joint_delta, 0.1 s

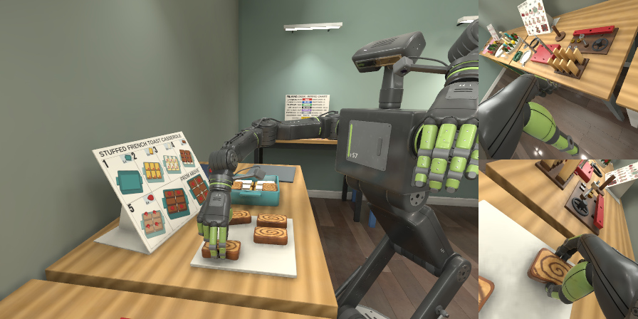R joints 89 5 -101 52 109 -45 -21, 608 71 889, 0 0 -100, 48 88 0, 43, tips 15 19 124, 24 77 125, 6 77 125, -10 41 62, -21 40 57. L joints 108 82 -64 128 83 -109 63, 352 371 1139, 1 0 -100, -91 -42 -1, 96, tips 15 12 123, 21 -106 124, 4 -106 125, -13 -107 122, -28 -104 102. Torso joints 385. Base. Camera 760 621 1247, -33 -92 -23, -94 34 0

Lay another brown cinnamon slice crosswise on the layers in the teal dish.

R515511507516502485504496t500502500i500499500m500499500r500500500l500500500 L500500501500500500500500 B500500500
